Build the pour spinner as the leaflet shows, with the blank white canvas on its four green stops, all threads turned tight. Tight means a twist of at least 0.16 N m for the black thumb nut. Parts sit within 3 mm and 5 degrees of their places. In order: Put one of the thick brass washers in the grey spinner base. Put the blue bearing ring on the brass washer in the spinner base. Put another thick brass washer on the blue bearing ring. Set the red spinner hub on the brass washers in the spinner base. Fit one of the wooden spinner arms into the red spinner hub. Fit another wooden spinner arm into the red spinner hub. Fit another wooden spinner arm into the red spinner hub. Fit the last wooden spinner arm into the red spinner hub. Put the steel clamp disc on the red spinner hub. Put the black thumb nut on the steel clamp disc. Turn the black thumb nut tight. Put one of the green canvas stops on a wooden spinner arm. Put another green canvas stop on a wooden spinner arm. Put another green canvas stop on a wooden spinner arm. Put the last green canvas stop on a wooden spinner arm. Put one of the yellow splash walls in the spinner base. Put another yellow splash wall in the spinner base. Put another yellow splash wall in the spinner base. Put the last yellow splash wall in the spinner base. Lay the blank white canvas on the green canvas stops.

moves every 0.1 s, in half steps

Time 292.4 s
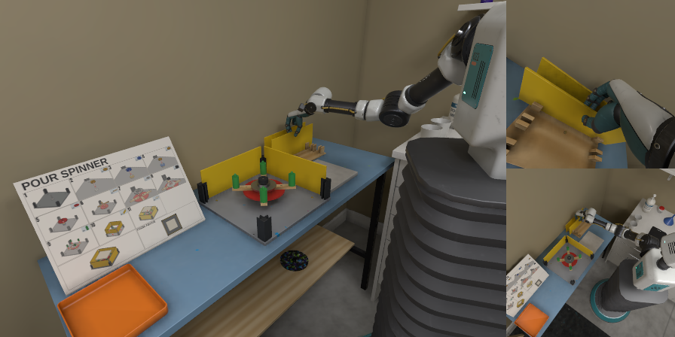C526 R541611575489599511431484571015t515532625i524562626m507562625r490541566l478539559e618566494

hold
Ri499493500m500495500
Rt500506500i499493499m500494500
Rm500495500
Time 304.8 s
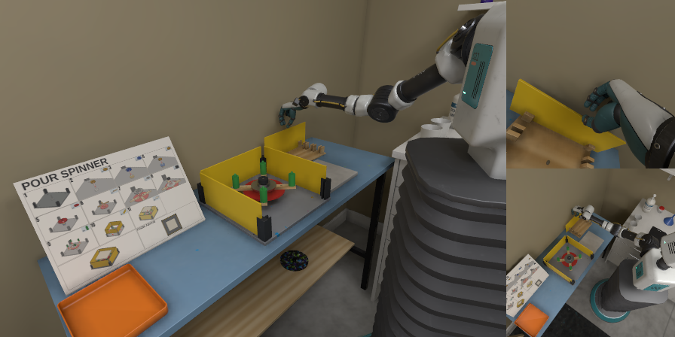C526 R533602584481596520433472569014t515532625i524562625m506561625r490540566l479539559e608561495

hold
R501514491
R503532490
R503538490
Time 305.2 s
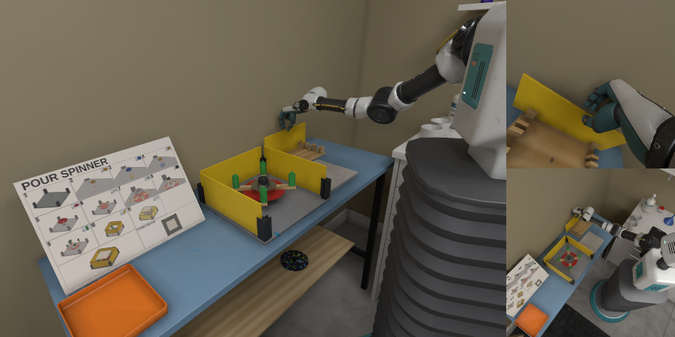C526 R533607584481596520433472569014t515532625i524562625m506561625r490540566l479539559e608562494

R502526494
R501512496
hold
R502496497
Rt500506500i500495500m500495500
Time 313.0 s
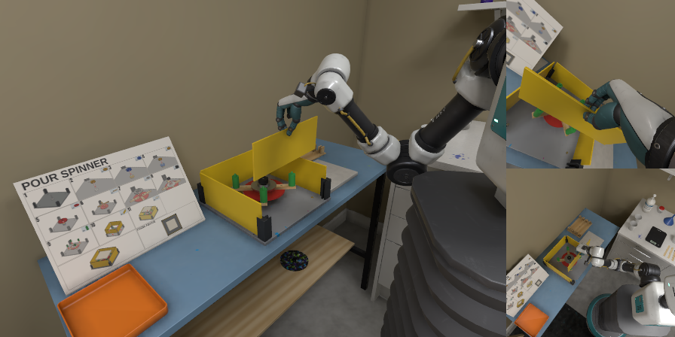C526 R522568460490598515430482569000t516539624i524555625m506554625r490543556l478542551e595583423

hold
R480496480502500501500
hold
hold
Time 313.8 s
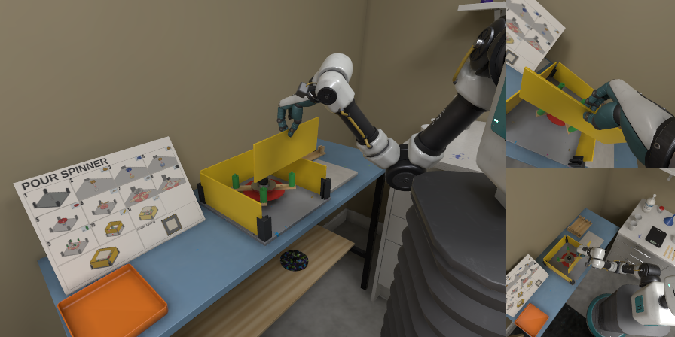C526 R524569455491598515430483569000t516539624i524555625m506554625r490543556l478542551e593584420

R526538434500502493500
R520564445500502493500
R512576467501502496500
R502568484
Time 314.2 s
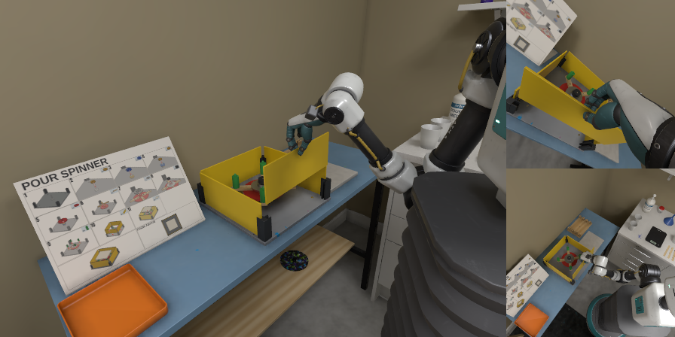C526 R529581446495599515430486570000t516539624i524555625m506554625r490543556l478542551e597592402

R496542492
R494516495
hold
hold
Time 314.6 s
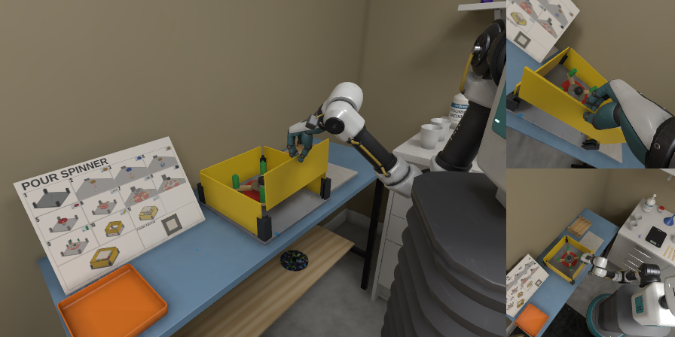C526 R529585447495599515430486570000t516539624i524555625m506554625r490543556l478542551e602593400

Rt502515495i498492497
hold
R492502494
R489504495
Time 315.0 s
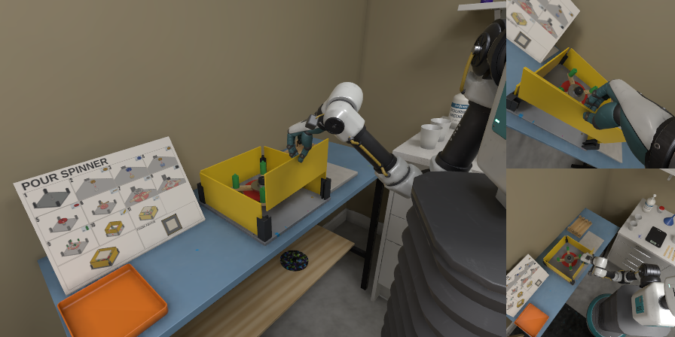C526 R529585446495599515430486570000t516539625i524554625m506554625r490543556l478542551e601593400

hold
hold
hold
R493508492500502497500
R493516492498504493500
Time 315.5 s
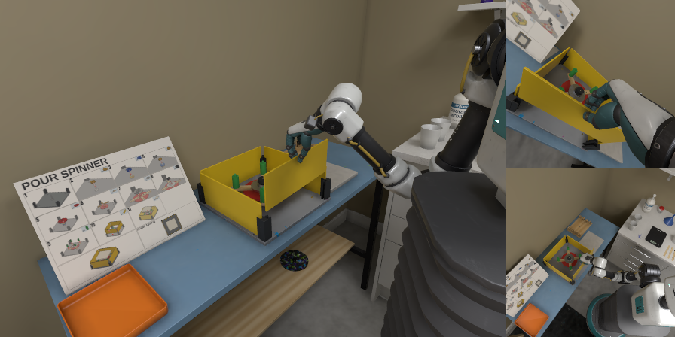C526 R529585446496599515430487570000t516539625i524554625m506554625r490543556l478542551e601593399

R493518492
R494516495500502497500
hold
hold
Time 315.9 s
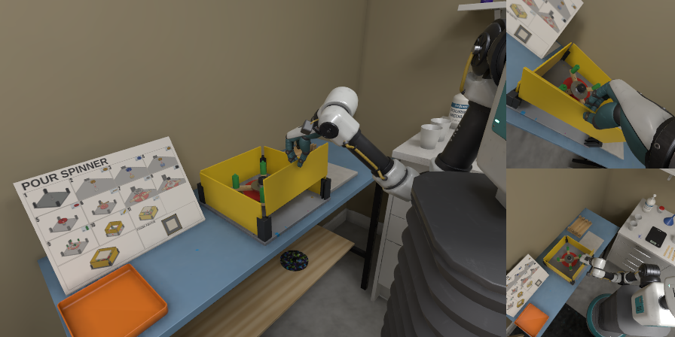C526 R528588446499599513431489571000t516539625i524554625m506554625r490543556l478542551e600593398

R495502494
hold
hold
R494504495
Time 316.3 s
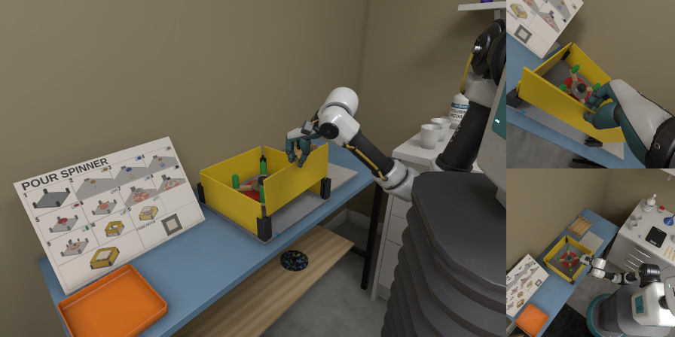C526 R529588446499599513431489571000t516539625i524554625m506554625r490543556l478542551e600593397

R494510495
R496514495
R496514495
R491510491
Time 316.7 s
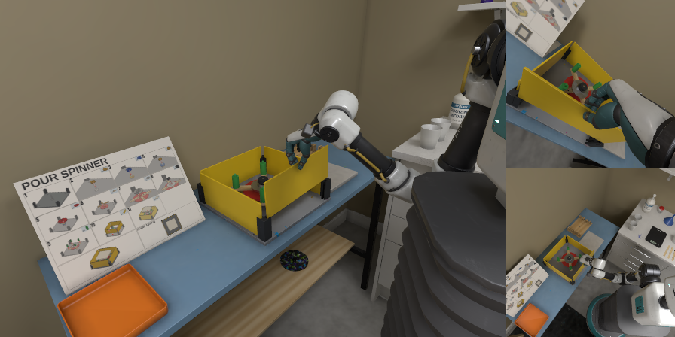C526 R529591446499599513431489571000t516539625i524554625m506554625r490543556l478542551e602594396

R488506489
R487504491
R492504494500502500500
R497510498
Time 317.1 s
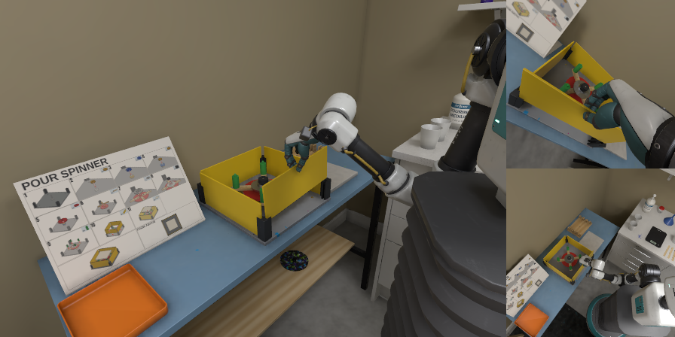C526 R528592445499599513431490572000t516539625i524554625m506554625r490543556l478542551e601594394

R498516499499500502500
R498520499
R497518498499500502500
R495512496
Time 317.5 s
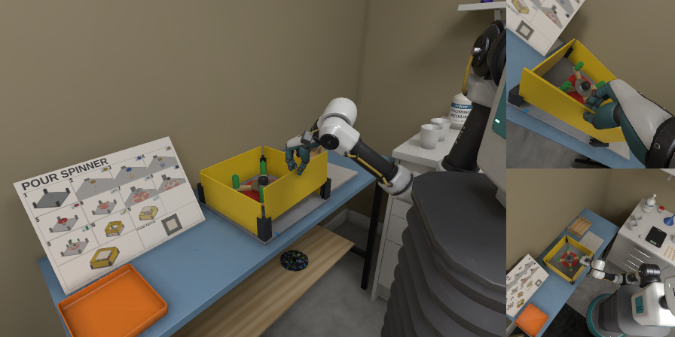C526 R528595445498599512431490572000t516539625i524554625m506554625r490543556l478542551e604594395

R495506496
hold
hold
R499512502496500505500
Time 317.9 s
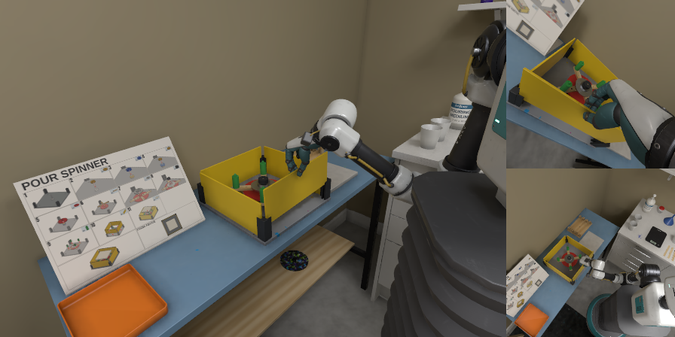C526 R528596445498599512431490572000t516539625i524554625m506554625r490543556l478542551e605594395

R502526504492500507500
R502544501
R498556499
R496556495
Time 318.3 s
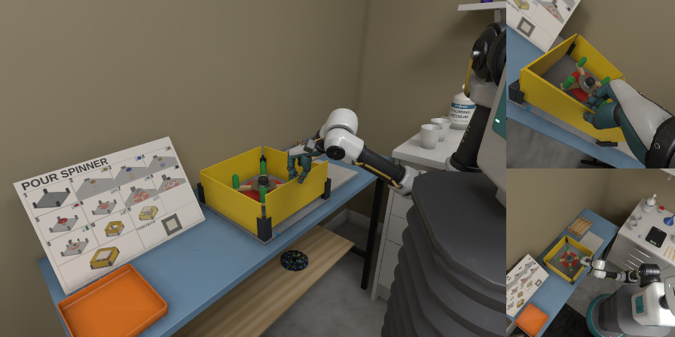C526 R529604447495600508431490572000t516539625i524554625m506554625r490543556l478542551e613593399

R495544494
R495524496
hold
hold
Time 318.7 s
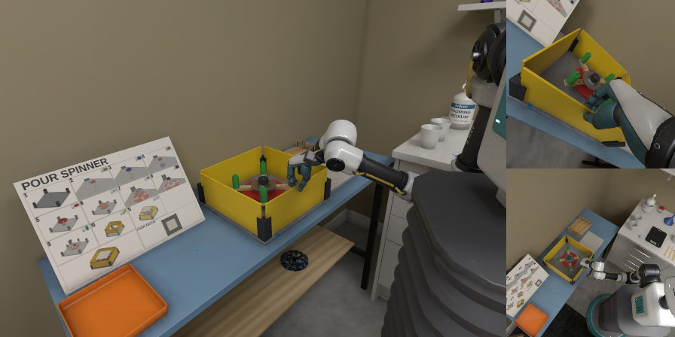C526 R529609446495599509431490572000t516539625i524554625m506554625r490543556l478542551e616594397

hold
R500506503496506505500t501508498i499496499m500497499
R509510509491512509500t499500500i500499500m500499500
R517514517485518514500t500498500i500502500m500502500
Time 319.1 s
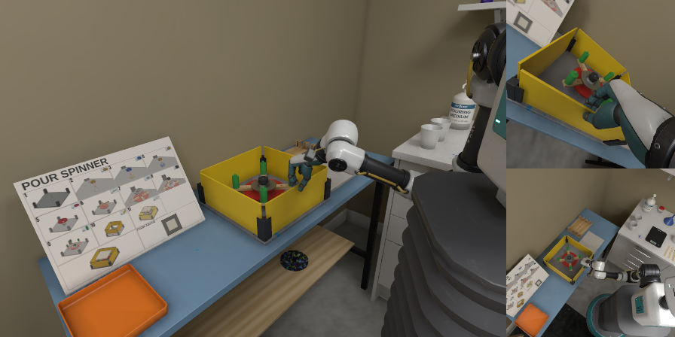C526 R530610447492599506434490575001t516539625i524555625m507555626r490543556l478542551e619593400

R524518525481524519500t499496500i500504500m500504500
R526516526480526520500t499490499i501511499m500510499r500499502l500499501
R524514522480526520500t499485499i500514500m500516499r500500504l500500503
R519512519483526520500t500488500m500512500r500499504l500499504
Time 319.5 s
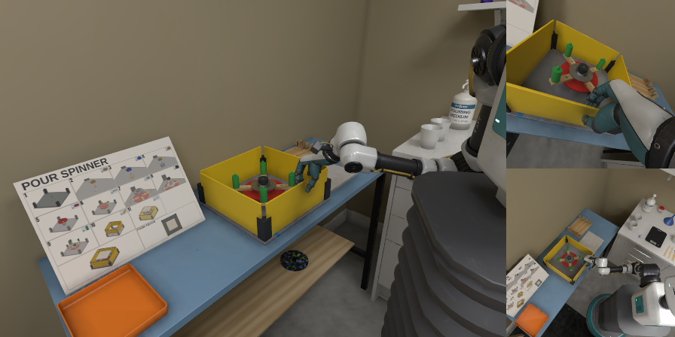C526 R536613453478597494450494586020t515529624i525564625m507565625r490543558l478541552e633585414

R519512519483526520500t500494500m500506500r500497504
R520520520480526517500r500497505l501498505
R525530520478524516500r500498506
R527538520478524516500
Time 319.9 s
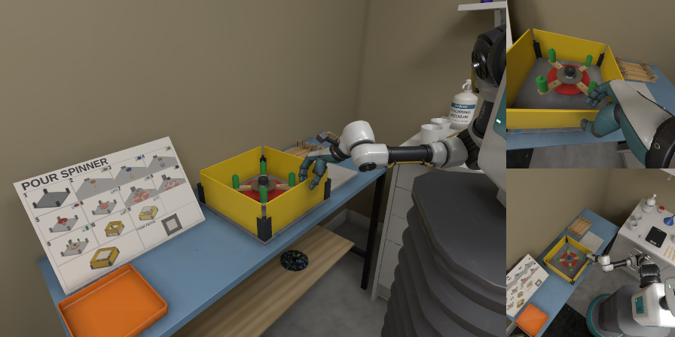C526 R539611457463592488465498594032t515523624i524570625m507571625r489540562l478539557e643572428

R529546521478526516500r501500506
R532554524475528517500r501500506l501500501
R490508503500500500500i499501500r501501506l501500501
R487512498502496497500r501501506
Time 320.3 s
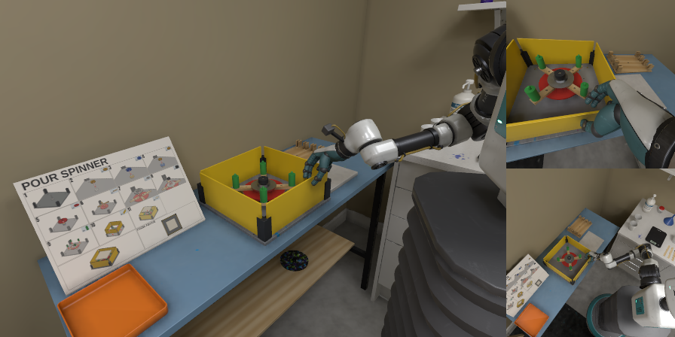C526 R542610460459590487472501596032t515523624i524570625m507571625r489539567l478539559e647560438

R479510495r501502504
Rr501500500
hold
Rr500500499
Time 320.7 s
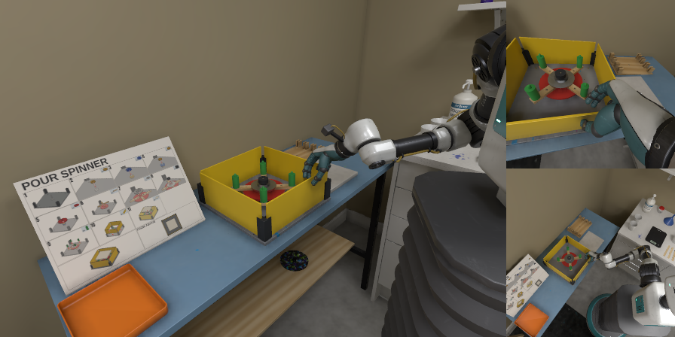C526 R541610460457589487472500596032t515523624i523571625m507571625r490540569l479539559e647563436

R488508493r500500498
R488506496
Rt500499500i500501500m500501500r500500498
R486500495502502497500
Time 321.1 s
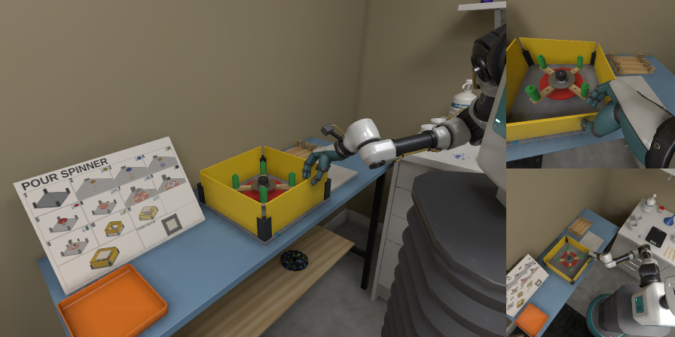C526 R541610460456589486472501596032t515523624i523571625m507571625r490540567l479539559e647562437

R486494492505502489500
R483488490507500483500
R483484490508500479500
R484478491509500474500
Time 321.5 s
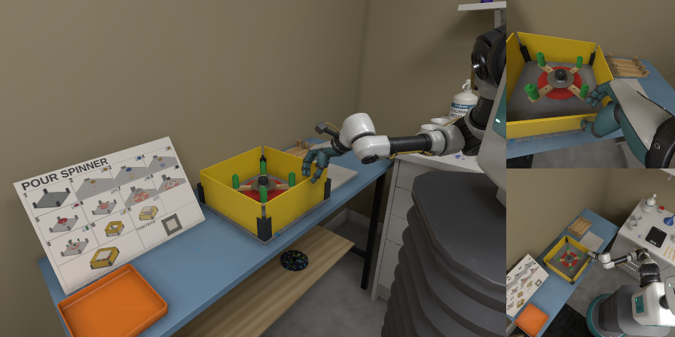C526 R540607460466593490472500596034t515523624i523572625m507572625r490540566l479539559e642569432

R484474491510500473500
R484472491512500469500
R484472491512502469500
R485474489510502470500
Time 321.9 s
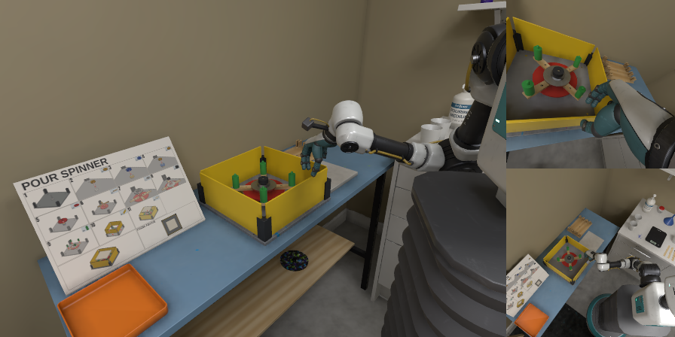C526 R540601459486599496473500596034t515522624i523572625m507572625r490540566l479539559e625583422

R487476491510500473500
R490486493507498483500
R492496497503500492500
hold
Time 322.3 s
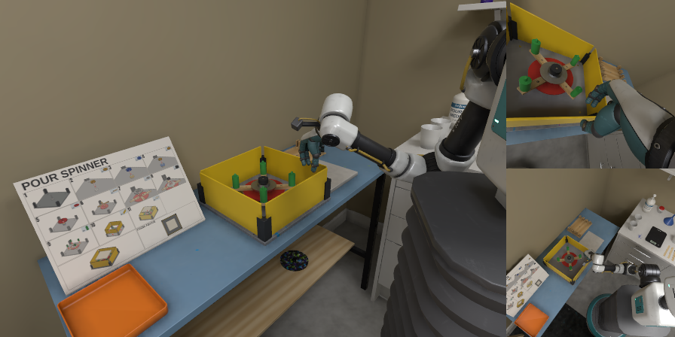C526 R540597459499600500472499596034t515522624i523572625m507572625r490540566l479539559e612588415

hold
hold
hold
R490502493
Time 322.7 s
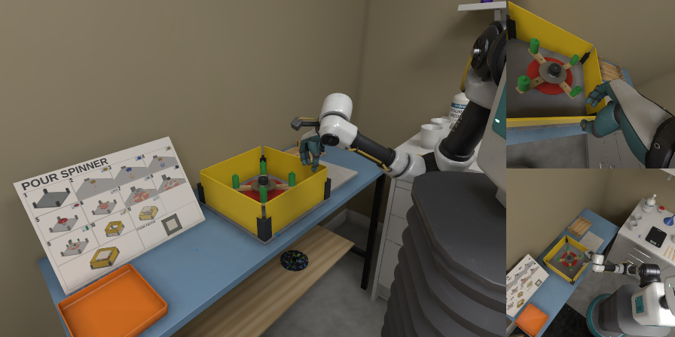C526 R540597459500600500473500596034t515522624i523572625m507572625r490540566l479539559e612588415

R489502495
R489502495
hold
hold
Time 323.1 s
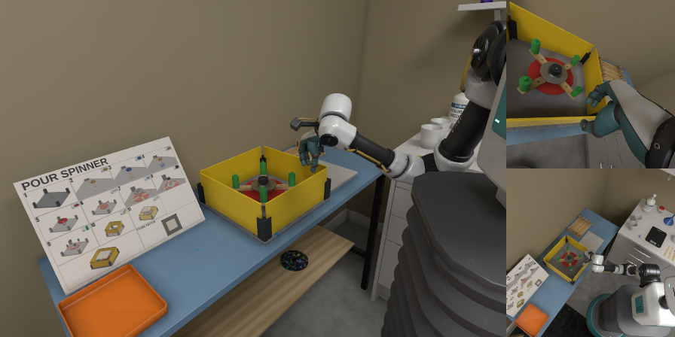C526 R539597459499600500473500596034t515522624i523572625m507572625r490540566l479539559e611589414

hold
Rt500497500i500503501m500501500
Rt500488502i500513503m499508502r500497508l500500502
Rt500476501i499525501m499520502r499505533l501498520
Rt500471499i498527499m498524502r496537554l498517544
Rt500476497m498526499r499564546l493551544
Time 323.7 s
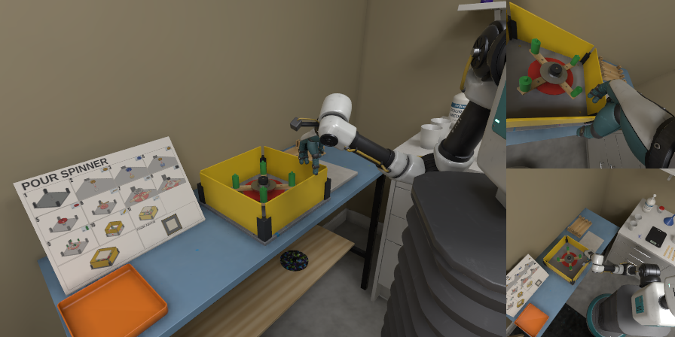C526 R539597459499600500473500596075t515501626i523595627m506589627r489544599l480537581e611589414

Ri498511497m498517498r501556524l491561525
Rr498531503l495548501
Rr499514498l500520494
Rt500503501i500497501m500497500r498502498l501498501
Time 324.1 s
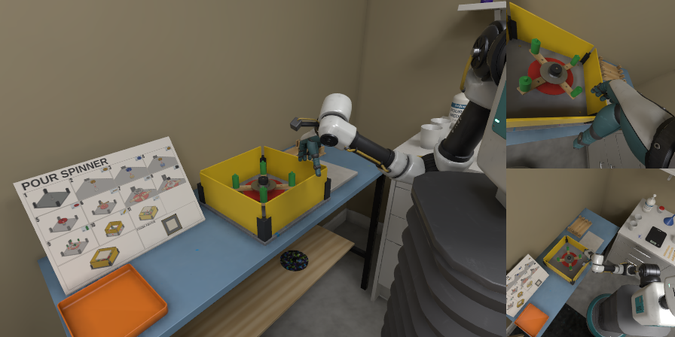C526 R539597459499600500473500596096t515488623i521605624m504606626r488601623l472600605e611589414

Rt500512501i500484501m500488499r499491499l501489504
R494500495m500488500r500489500l499495502
Rt500513500i500488500m500488500r500488500l500497501
Rt500510500m500495500r500496500l500498501
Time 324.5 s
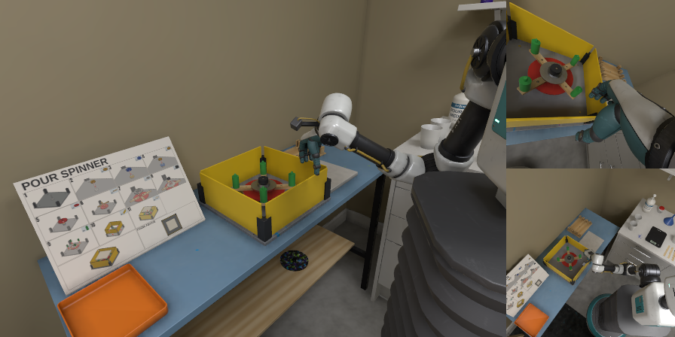C526 R540597459499600500473500596076t515500624i521589625m504594625r488592622l472591608e611589414

Rt500506500i500497500m500495500r500496500
Rt500502500i501500500m500499500r500497500
Rt500505500i500497500m500498500
Rt500501500i500499500m500498500
Rt500504500i500498500m500499500
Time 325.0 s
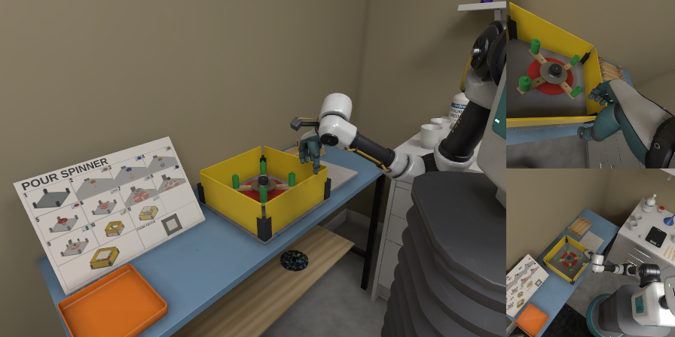C526 R540597459499600500473500596064t515508624i521586625m504589625r488587622l473588609e611589414

R492502497t500499500i501500500m500497500l500501500
Ri500501500m500498500
Ri500501500
Rl499502499
hold
B501499500
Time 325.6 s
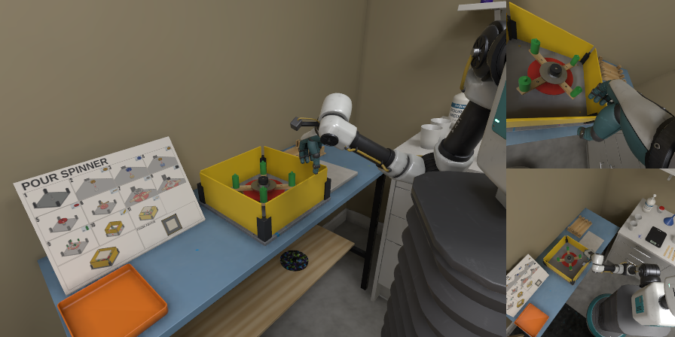C526 R540597459499600500473500596064t515508624i521587625m504587625r488587622l473588610e611589414

B502493496
R492502497 B504484490
B506474483
B509465477
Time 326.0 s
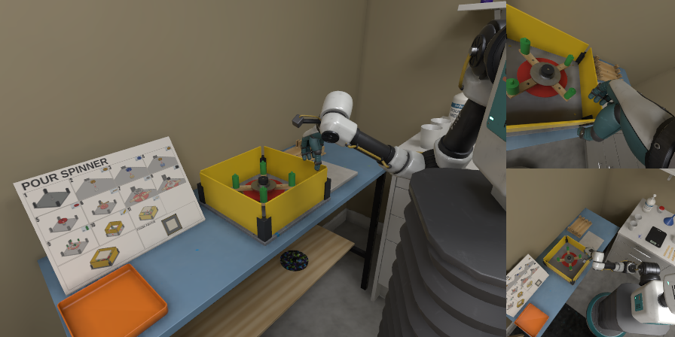C526 R543597466499600501475499597064t515508624i521587625m504587625r488587622l473587610e614588421

B510458473
B511452469
R494500495 B512449467
B513449466
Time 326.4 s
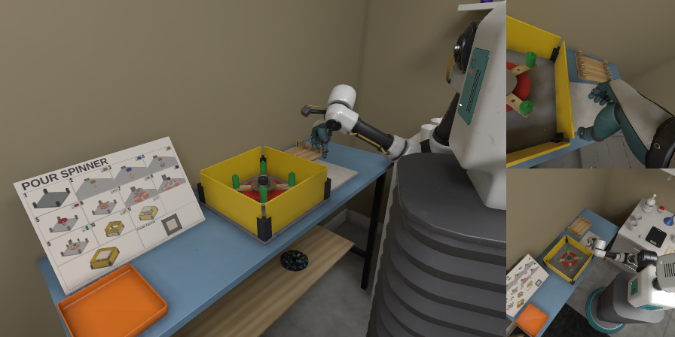C526 R555597492500600500484500599064t515508624i521587625m504587625r488587622l473587610e623588441

B513448465
B512449466
R512500507 B511451468
R510498503 B509456472
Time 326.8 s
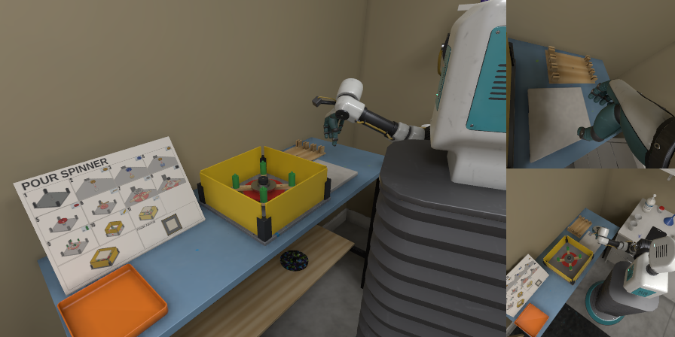C526 R572598518500600500494500600064t515508624i521587625m504587625r488587622l473587610e640585463

B508463476
B507473482
B505482487
B502491494
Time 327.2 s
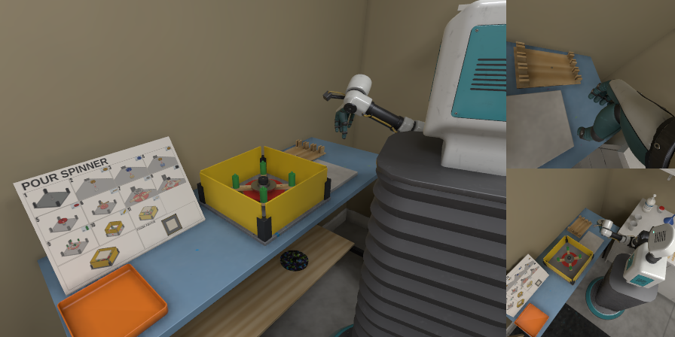C526 R584597532500600501500499600064t515508624i521587625m504587625r488587622l473587610e647586473

hold
hold
hold
hold
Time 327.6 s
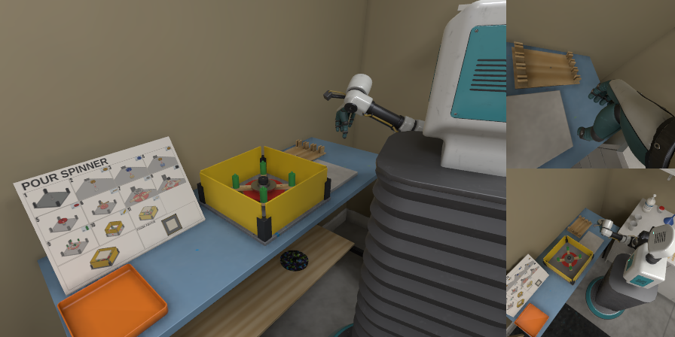C526 R584597532500600501500499600064t515508624i521587625m504587625r488587622l473587610e648586474

hold
hold
hold
hold
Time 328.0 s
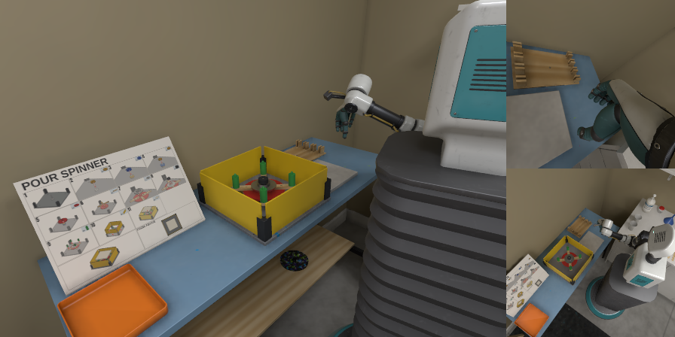C526 R585597533500600501500499600064t515508624i521587625m504587625r488587622l473587610e649585474

R490502497500486500500
R481508499500474500500
R476512500500466500500
R473514500500462500500
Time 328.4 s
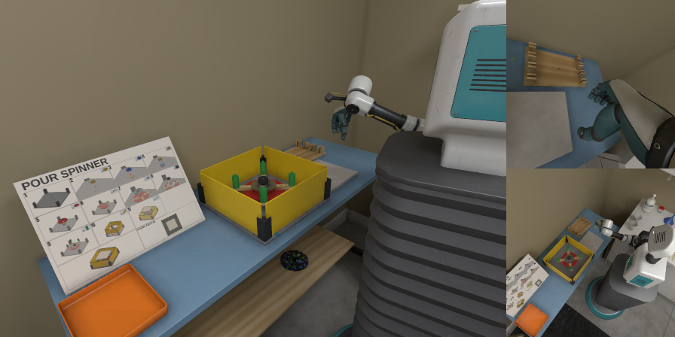C526 R581599533500600501484499599064t515508624i521587625m504587625r488587622l473587610e651584475

R472512502500460500500
R472512502500460500500
R470512500500460500500
R471514499500462500500
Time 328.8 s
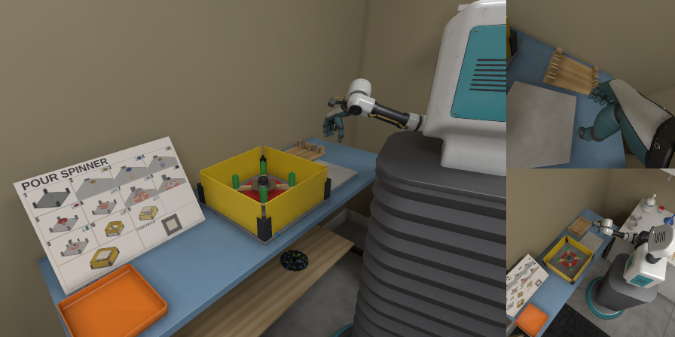C526 R576603534500600500456500590064t515508624i521587625m504587625r488587622l473587610e655581478

R473514500502462501500
R473514500502460501500
R472512502499460502500
R472512502499462502500
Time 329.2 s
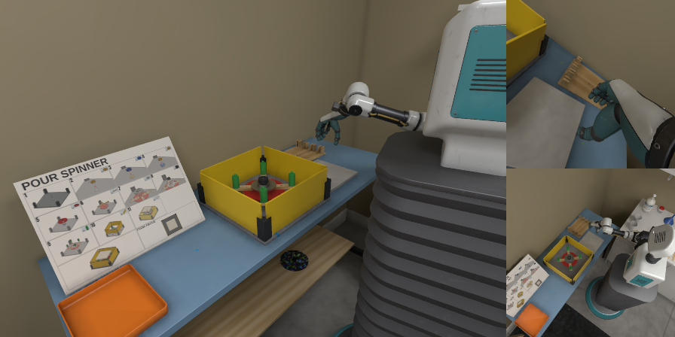C526 R570606534500600500432500574064t515508624i521587625m504587625r488587622l473587610e657579482

R472512502500462500500
R471512499500460500500
R471512499500460500500
R473512500500462500500
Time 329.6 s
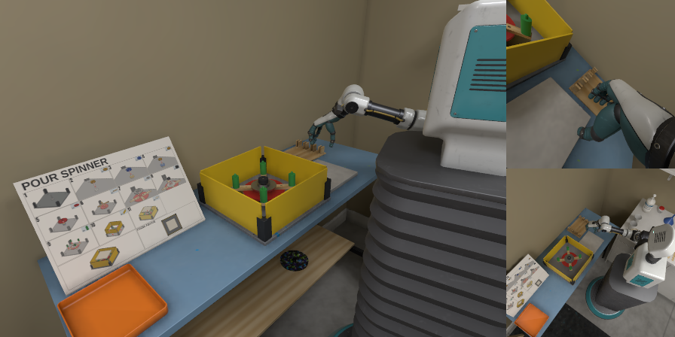C526 R565609534500600500414500551064t515508624i521587625m504587625r488587622l473587610e654578485

R472512502500462500500
R472514502500460500500
R473514500502460501500
R473512500502462501500
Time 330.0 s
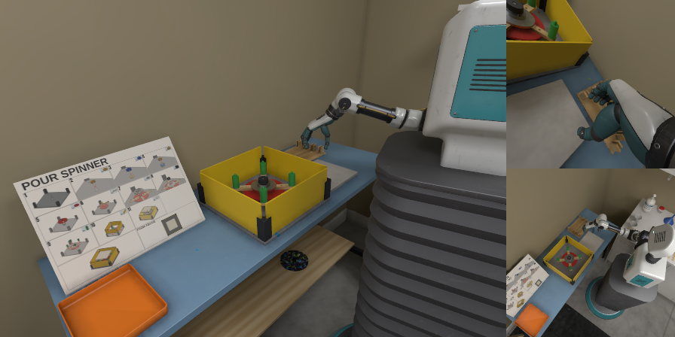C526 R559613535500600500403500525064t515508624i521587625m504587625r488587622l473587610e648578487

R473512500500462500500
R473512500500462500500
R473512500500460500500
R473512500500460500500
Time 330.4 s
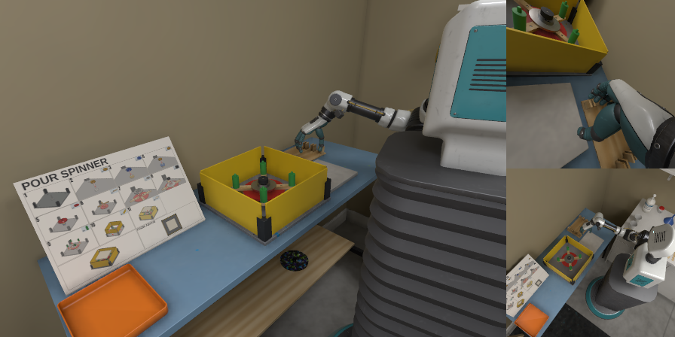C526 R553616535500600500400500496064t515508624i521587625m504587625r488587622l473587610e638578489

R473512500500460500500
R473512500500460500500
R473512500500460500500
R474512501502462501500
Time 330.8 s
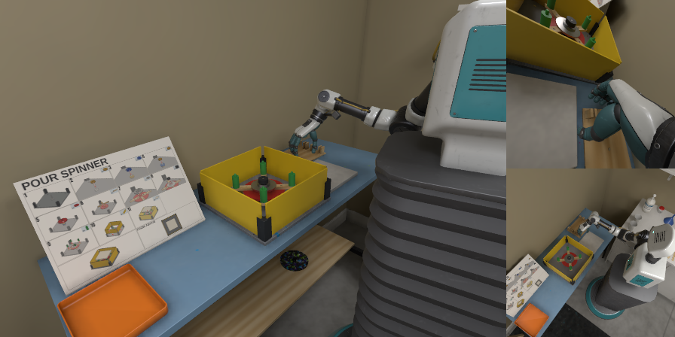C526 R548619536500600500405500468064t515508624i521587625m504587625r488587622l473587610e625577491

R474516501502462501500
R476520500500462500500
R478532499500466500500
R483538500501472498500
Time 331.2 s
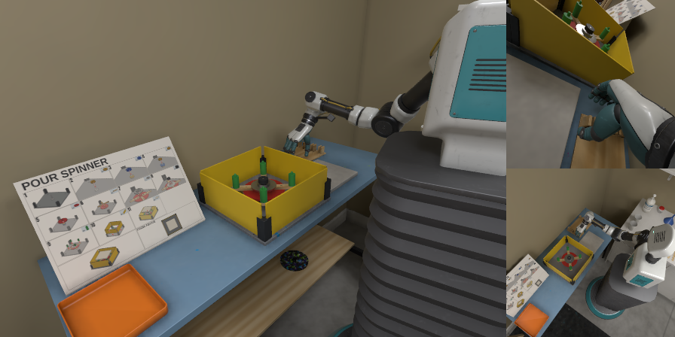C526 R543624536500600499416499445064t515508624i521587625m504587625r488587622l473587610e611574492

R490526497501484498500
hold
R502498497502500501500i500499500
hold
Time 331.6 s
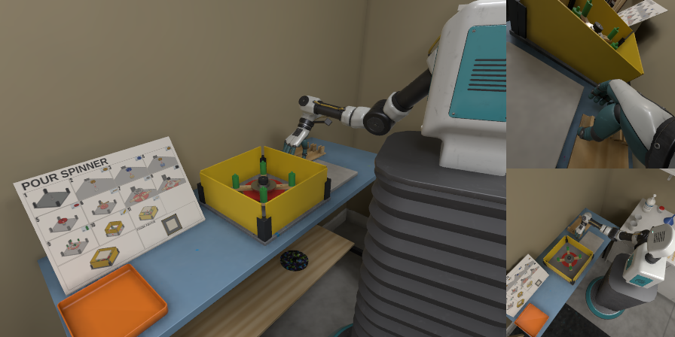C526 R541629536500600500422500437064t515508624i521587625m504587625r488587622l473587610e606572492

R502498497
R506516499
R510532500
R510534497
